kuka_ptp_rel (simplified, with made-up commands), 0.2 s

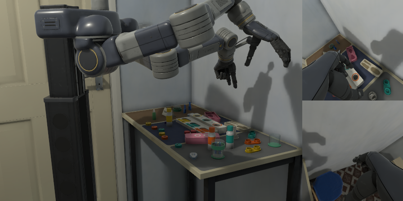R joints 16 107 -77 76 -114 94 -103, 586 -42 368, 5 7 -100, 95 -30 2, 96, tips 15 -12 123, 21 106 124, 4 106 125, -13 107 122, -28 104 102. L joints -51 83 77 90 69 76 -109, 512 284 240, 25 4 -97, 24 -97 2, 39, tips 15 -10 125, 15 -84 126, 7 -44 74, -10 -40 66, -21 -39 60. Torso joints 571. Base. Camera 375 -1101 495, -15 96 -23, 99 15 -4

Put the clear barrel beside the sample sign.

R: PTP_REL {A1 -0.02, A2 0.07, A3 0.05, A4 -0.05, A5 0.05, A6 0.05, A7 -0.04}
L: PTP_REL {A1 -1.14, A2 -3.56, A3 2.09, A4 -3.00, A5 4.96, A6 -5.69, A7 0.72}
L: GRIP(33.2)
L: SET_thumb({thumb_x -0.5, thumb_y 12.2, thumb_z 1.4})
L: SET_index({index_x -0.8, index_y -9.8, index_z 0.8})
L: SET_middle({middle_x -0.9, middle_y 0.0, middle_z 1.5})
L: SET_ring({ring_x -0.1, ring_y 0.0, ring_z 1.5})
L: SET_little({little_x -0.2, little_y -0.5, little_z 0.1})
